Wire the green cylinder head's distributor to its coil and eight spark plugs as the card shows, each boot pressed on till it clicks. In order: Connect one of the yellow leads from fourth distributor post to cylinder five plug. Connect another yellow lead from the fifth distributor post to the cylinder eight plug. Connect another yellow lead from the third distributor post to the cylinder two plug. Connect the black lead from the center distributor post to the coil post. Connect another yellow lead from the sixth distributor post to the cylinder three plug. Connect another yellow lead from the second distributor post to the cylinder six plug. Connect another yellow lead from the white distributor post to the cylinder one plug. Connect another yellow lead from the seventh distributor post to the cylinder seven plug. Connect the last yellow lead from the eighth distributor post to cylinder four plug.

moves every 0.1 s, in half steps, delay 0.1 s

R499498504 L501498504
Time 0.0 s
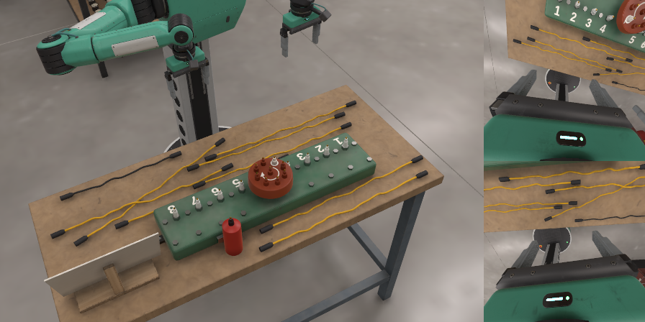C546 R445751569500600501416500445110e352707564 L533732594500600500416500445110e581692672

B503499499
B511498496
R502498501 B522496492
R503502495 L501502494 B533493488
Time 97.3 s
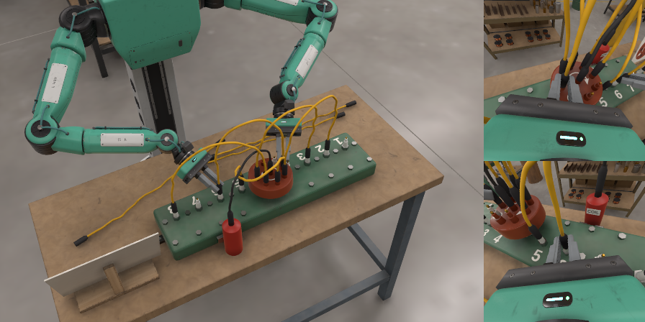C546 R466800508572550452444500417015e334758532 L516784520494551414400500507015e556738651

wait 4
L498498502500500500500
hold
hold
hold
R498496500498500500510 L498498502500500500510
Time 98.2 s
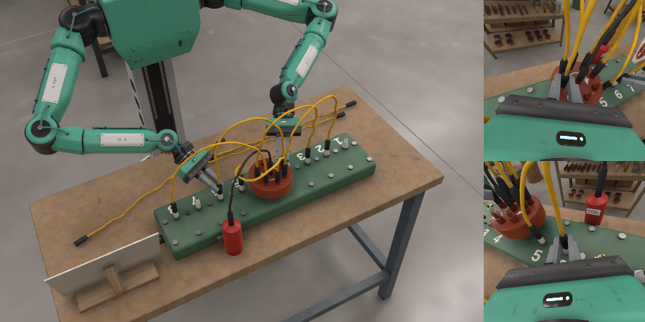C546 R466800508572550452444500417015e334758532 L516784520494551414400500507015e556738651

hold
hold
hold
hold
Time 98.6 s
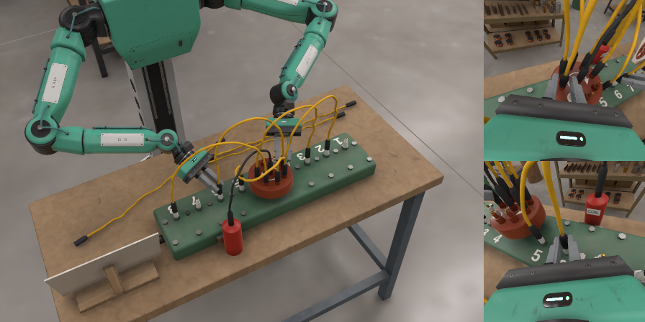C546 R466800508572550452444500417015e334758532 L516784520494551414400500507025e556738651

hold
R497498504 L497498504
R491498509 L497494510
R482494514 L499490522
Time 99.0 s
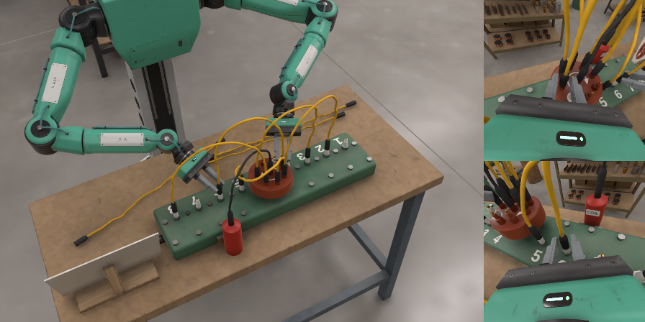C546 R466799508572550451444500417025e334758532 L516784521494551414400500507025e556738651

R471488520499498504500 L500486544506502497500
R464482527501496508500 L503482569515506492500
R460476529500492514500 L504478589528512488500
R456476524499488522500 L498482599537516483500
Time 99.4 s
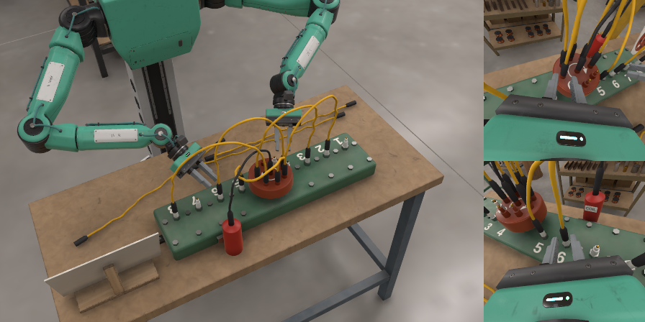C546 R460797512571553453446498416025e329756532 L516781531494557418400503510025e558734657

R444480512498482528500 L485490593543518482500
R429492500499478534500e463412489 L467502580543516482500e499444492
R413504488498476540500e456406494 L447516561541516481500
R402512478498474544500e458414500 L433526547539514481500
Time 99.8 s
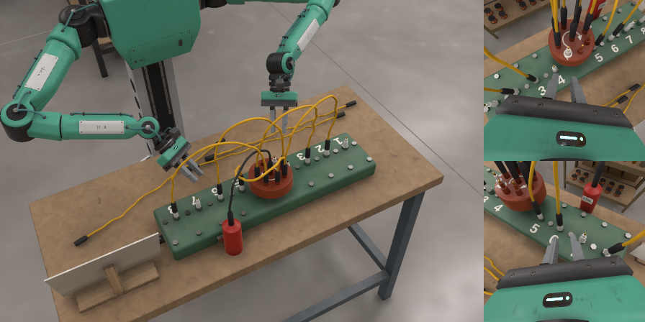C546 R447794514564567461460486410025e322741530 L512780549494578438403511523025e560720663

R395516473498474546500e463422505 L427530542537514483500
R395514473497474548500 L426528540537514483500
R395512473497472548500 L428528540537514483500
R391514473497472548500 L428528540537514483500
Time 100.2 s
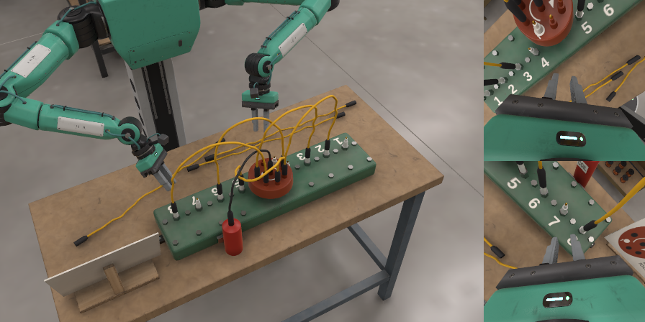C546 R426798508545584470485474405025e313725531 L497787557500592462408515536025e557715650

R391516471497474548500 L430528541534514485500e458486409
R393514471497474548500 L430528541534514485500
R391512471497472548500e485474508 L430526541536514485500
R391510471497472548500e489478507 L430526541537514483500
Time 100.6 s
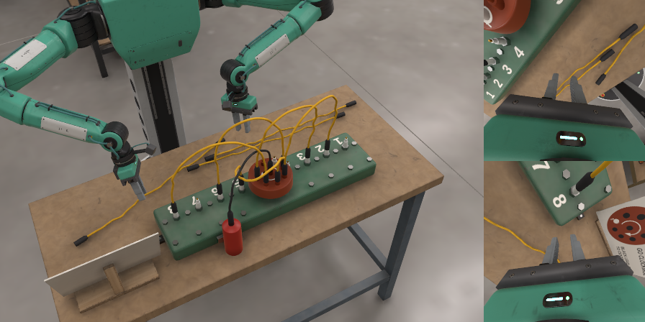C546 R403801502519595475513473405025e306718534 L482793566508599486414514549025e549712631

R391510469497474548500e493478505 L430524539535512483500
R391510469497472548500 L430524541534512485500
R393506469497472548500 L432522539534514485500
R395508471495474548500 L434524539534514485500
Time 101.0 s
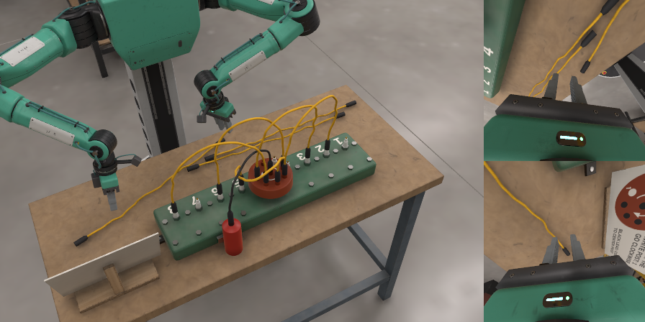C546 R380803495492597475541481411025e303713536 L467799574520597510421510560025e535713612

R403514472496476546500 L440530536532512484500e417524428
R419520473496478542500e503518496 L449534529530510486500
R449534477498482532500 L470544516524508489500
R472548484499486524500 L487552506517508494500
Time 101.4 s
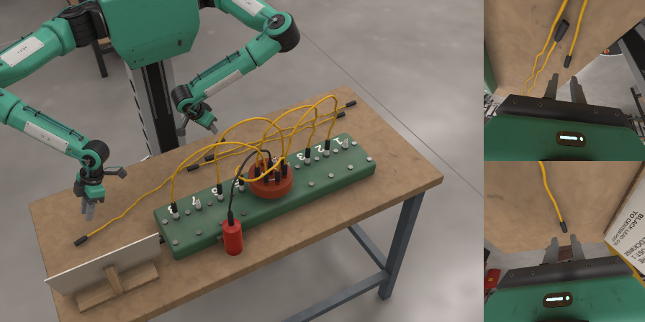C546 R361807488468590470560494420025e301714536 L455806580532590530427503568025e518718597

R493538489498492514500 L500542502510504497500
R501526496499496508500e517522490 L504528501506502499500
R502512502 L502512500
L500504502
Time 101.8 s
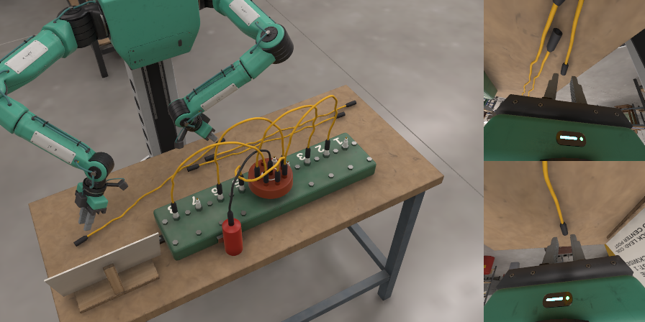C546 R359815486461586468564500423025e305719534 L455814580535587535429500571025e512725593

hold
hold
hold
hold
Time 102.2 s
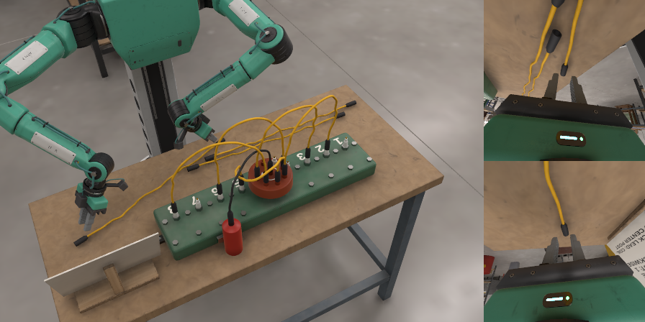C546 R359815486462586468564500423025e305719534 L455814580535587535429500571025e512726593

R502496502
R504496503 L502498502
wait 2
R500498502 L501500504
R496506499 L505508509
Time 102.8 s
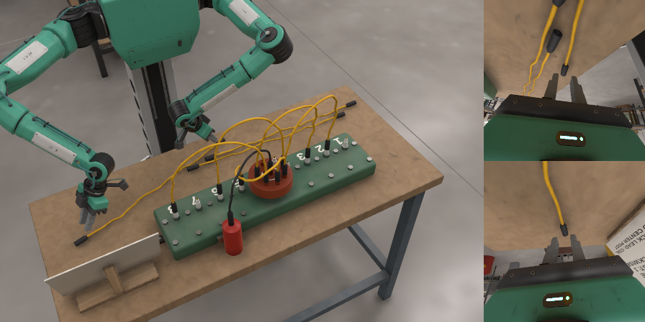C546 R360815486462587468564500423025e306719534 L455814579535587535429500571025e512726593

R492516497 L510518514
R489528492500498500500 L516528518
R485536490 L517536521
R484536488 L517536521
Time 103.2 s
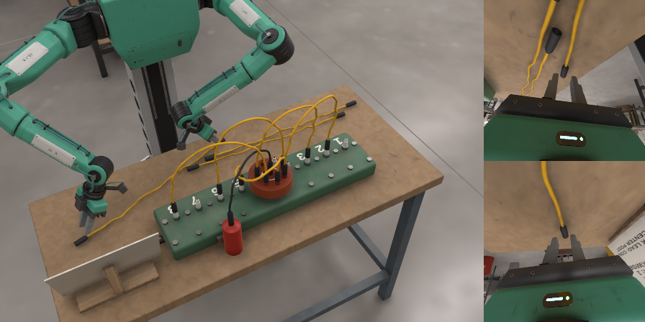C546 R358819485462587468565500424025e306721534 L457818581535587535429500571025e514728594

R485532490 L516532518500502498500
R489524492 L512526514e498510500
R494518497 L507520509
R496512499 L505514507
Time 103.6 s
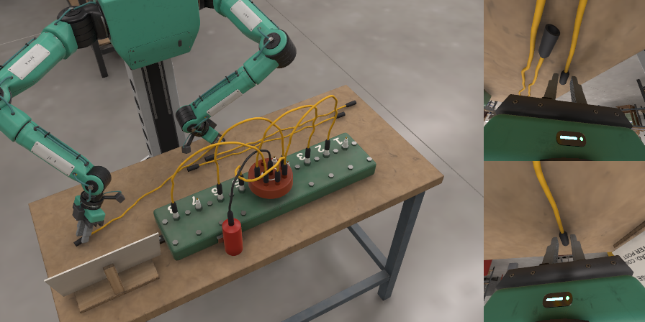C546 R355826482462587468565500424025e306725534 L460825585536586535430500571025e515732595

R500508500 L503510505
hold
hold
R502500502500500500475 L502504502500498500475
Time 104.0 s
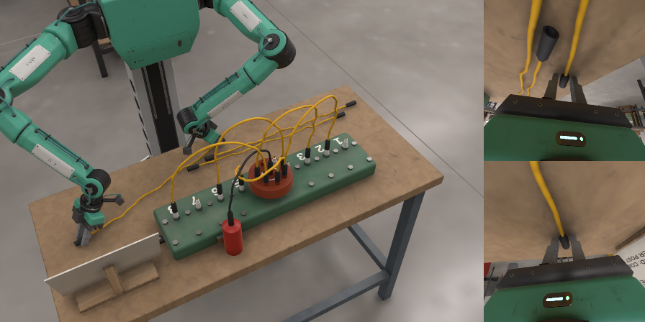C546 R354828482462587467565500424025e307726533 L460827585536586535430500571025e515732595

hold
L504504501498500500500
hold
R502498500 L504502499
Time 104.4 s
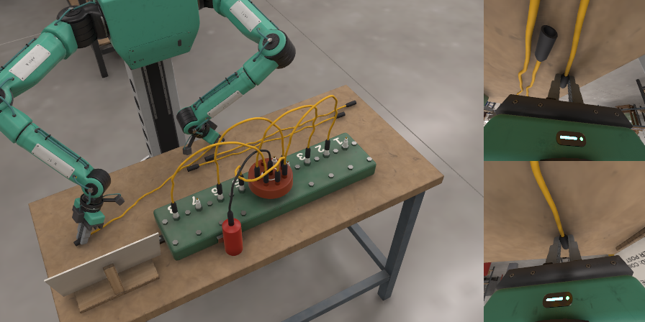C546 R354828482462587468565500424016e307726533 L460827586536586536429500571016e515733595

R502490500500500498500 L504494499496500499500
R504478503499502494500 L502482498494498501500
R507460507499506490500 L500462500492496503500
R514444512500508488500e481474507 L504446503487492504500
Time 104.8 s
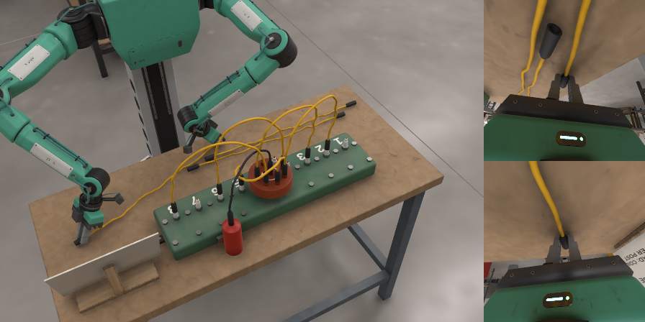C546 R355826482464588468564498423016e306725534 L460825585535587534429501570016e516731595

R531434521500512482500e484472510 L525442506481490505500
R553430526501514476500e489476507 L551442509477488505500
R574426533502516472500 L579444515473486506500
R587426540502518468500 L594446521471484508500
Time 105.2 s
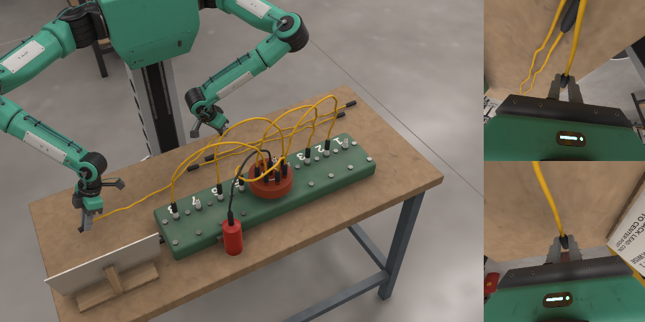C546 R363812486474592471556490418016e301720536 L467813586530593523423509564016e526722602

R593426543502520468500 L600448522471484508500
R595428543503520466500e513484494 L600450520469484508500e592460634
R597434540503520466500e517484490 L603454516469484508500e581468644
R599440540503520464500e522488489 L609458513468482510500e575480662
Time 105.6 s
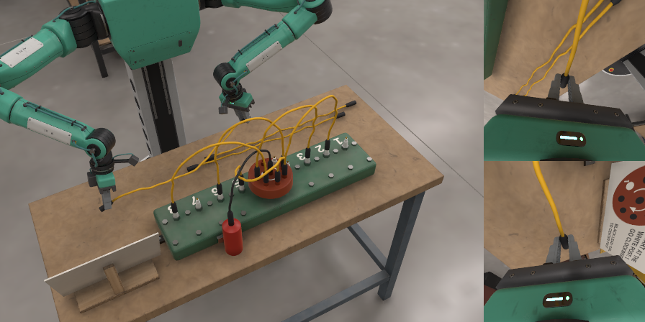C546 R382797494493597475540480410016e301716536 L488802589522597504416517551016e546712627

R603452543503520464500e526496485 L612468507466482509500e558496664
R605460541503520464500e532498484 L613474503467482508500
R607464541503520464500 L613476499467482508500
R606464539501520464500 L613476498466482509500
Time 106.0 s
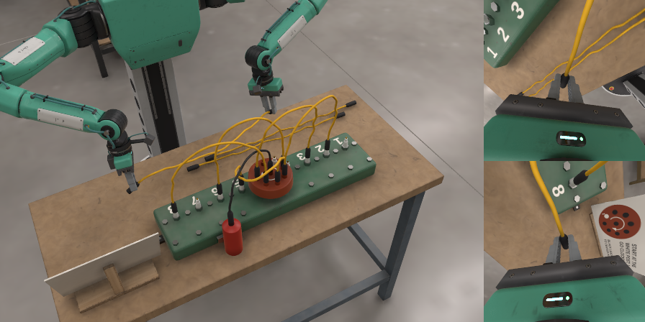C546 R404788502514596476519474405016e306714534 L512795590516597483409521535016e559710661

R606466539501522464500 L616476496466482509500
R606468539503522464500 L616476494465482507500
R608468539503520464500e555512479 L616478490465482507500
R612472538501520462500e559510480 L617480486464482509500
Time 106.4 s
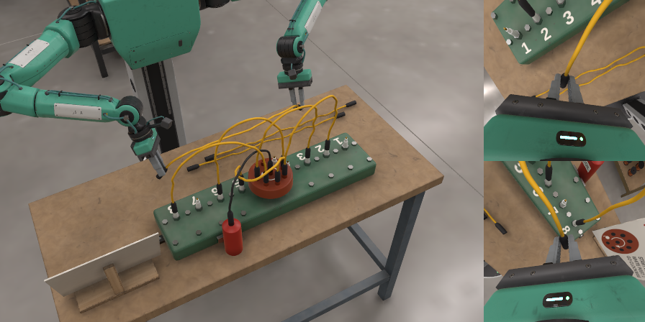C546 R427781510534590474497473404016e315716530 L537790589514591462404522518016e561716691

R612472538501520462500 L609480483466482509500
R610476539503520464500 L597482481467482507500
R609478541503520466500 L572482476469482506500
R611484544500518468500e591534486 L548486472471484506500e499504504
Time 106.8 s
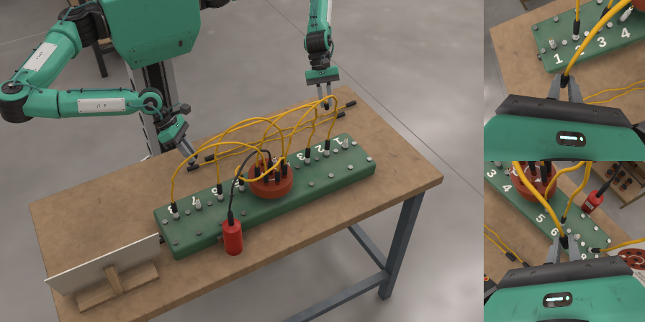C546 R451776518551580468476478405016e328720526 L559787585514581443402518500016e558720706

R609488543500518470500e594536491 L524488469471486506500e499500494
R609490545502518470500e600544496 L517490468471484506500e505496491
R611492548502516470500e601550502 L513490467473484506500e506498487
R611490546500516472500 L513490467473486506500e506504483
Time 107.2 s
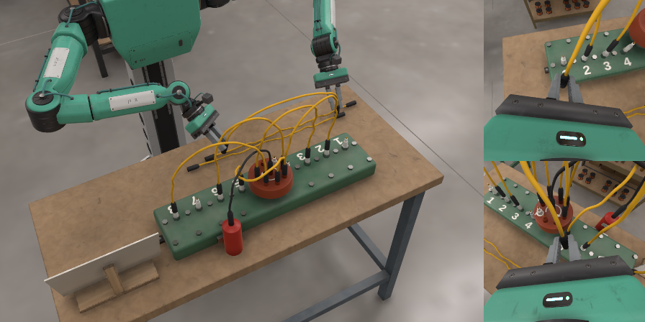C546 R475774528563568462460486409016e348727524 L566785578518568429402511486016e558720707

R604492539500516474500 L513492465473486506500
R595496527501514476500 L511494463475488505500
R582504507501512478500 L510502457481490503500
R566510489500508484500 L513508451486492502500
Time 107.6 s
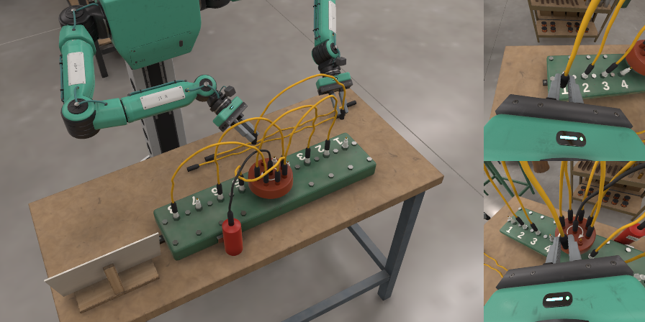C546 R497773534569556455449495414016e369738527 L569784571522556420403504476016e559722703

R552514475499506490500e540520516 L511512449490494503500
R543516470501504492500e536516515 L509514453492496503500
R532514476501504494500e527512512 L507510465
R518508486499502496500 L505506478496498499500
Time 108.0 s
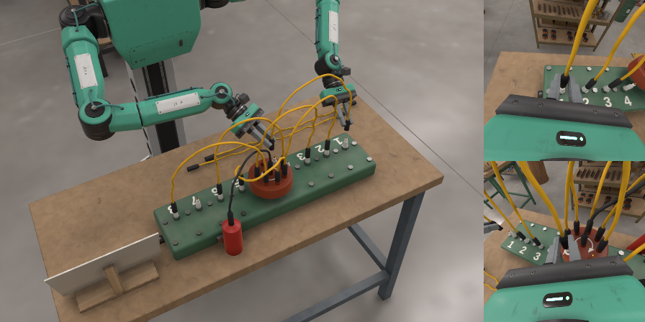C546 R509776529571551452445500417016e378743531 L572787560523551417404500473016e561724693

R507500495 L501500490
hold
hold
hold
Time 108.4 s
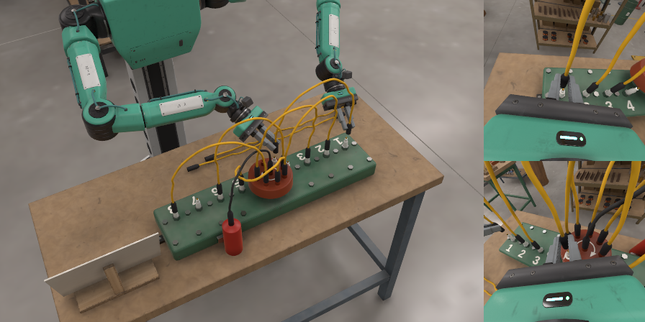C546 R511777528572550451444499417016e381745532 L572788558524549417404499472016e561726690

hold
hold
R494496499 L496496501
R492496499 L494494501
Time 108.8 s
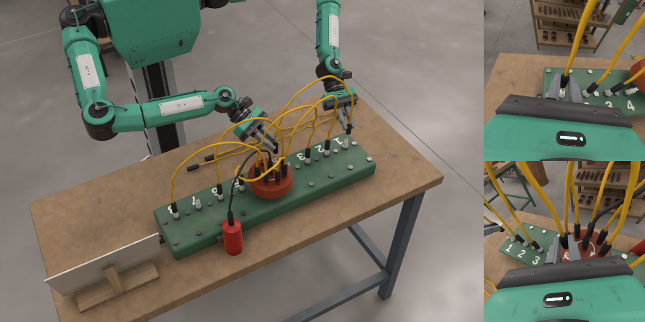C546 R511777528572550451444499417016e380745532 L573788558524550417404499472016e561726690

hold
R496498501
hold
hold
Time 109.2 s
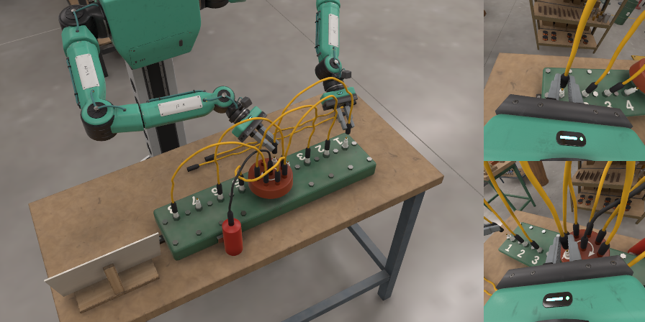C546 R510777528572550451444499417016e380744531 L572788558524550417404500472016e561726691

hold
hold
R496506501 L494504499
R496514501502500498500 L494512499502500500500
R496520501 L494520499
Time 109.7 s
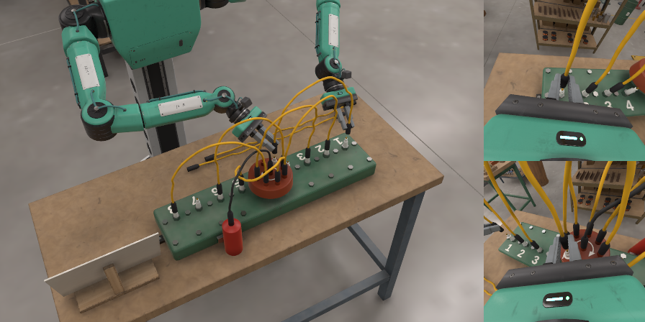C546 R510778528572550451444499417016e380745532 L572788558524550417404499472016e561726690

R498522502 L494522501
R498522502 L494522501
R498522502 L496520501
R496522501 L496522501
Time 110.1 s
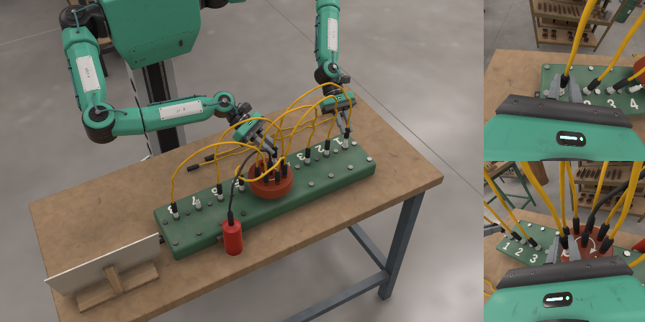C546 R510783528572550452444501417016e379748532 L571793558524550417404500472016e561728689

R496524501 L496522501
R498530500e505512505 L496530499
R498534500e505510505 L496536499502502500500
R498536500 L496534499
